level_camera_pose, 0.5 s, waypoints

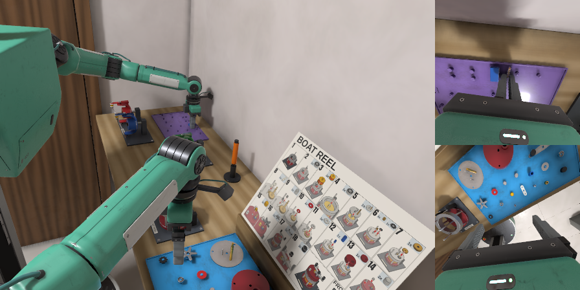R -43 537 506, 0 100 0, 6 0 -100, 110. L -69 717 1397, 0 100 0, 33 0 -94, 6. Base. Camera 1536, 4 50 86, 100 -8 0
R489634377500600500506500400110 L483679599500600500533500406006 B500500500

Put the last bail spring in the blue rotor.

L483679599499600500533500406003
